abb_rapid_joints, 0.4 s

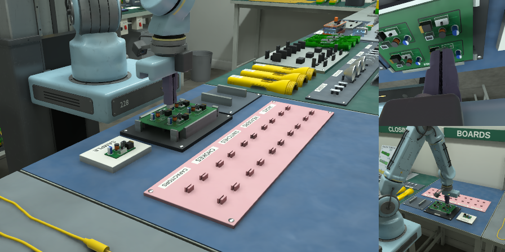R joints 33 26 11 131 -19 26 -19, 401 -151 68, 1 0 -100, 0 -100 0, 1. Torso joints 491. Base. Camera 840 -764 319, -50 78 -38, 84 54 0
MoveAbsJ [33.0,26.4,10.9,131.4,-18.7,26.4,-18.8], vmax, fine, tool0;
g_MoveTo 1.3;
Set_torso [490.9];
Set_base [0.0,0.0,0.0];

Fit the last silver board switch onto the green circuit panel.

MoveAbsJ [33.2,28.4,9.2,133.9,-19.2,21.5,-17.8], vmax, fine, tool0;
g_MoveTo 0.0;
Set_base [-0.1,0.0,0.0];
